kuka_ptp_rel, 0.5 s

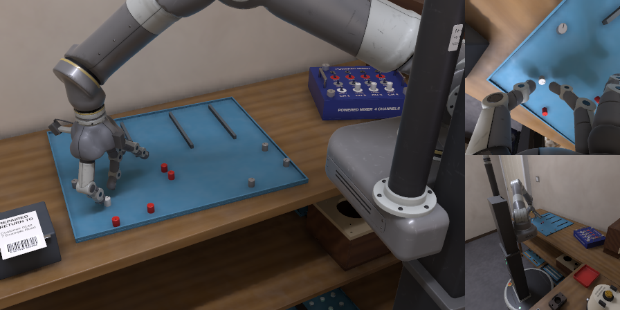R joints -72 56 -21 78 4 58 72, 408 550 853, 3 -3 -100, 77 -64 5, 25, tips 0 -25 176, 30 123 159, 0 23 178, -30 125 157. Torso joints 788. Base. Camera -567 600 1549, 79 -28 -55, -33 -94 0

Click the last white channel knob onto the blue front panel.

PTP_REL {A1 0.46, A2 1.73, A3 0.47, A4 -0.36, A5 0.87, A6 -1.72, A7 0.24}
GRIP(18.8)
SET_thumb({thumb_x 0.0, thumb_y 3.5, thumb_z -0.8})
SET_middle({middle_x 0.0, middle_y -3.6, middle_z -0.6})
SET_ring({ring_x 0.0, ring_y -1.0, ring_z 0.6})
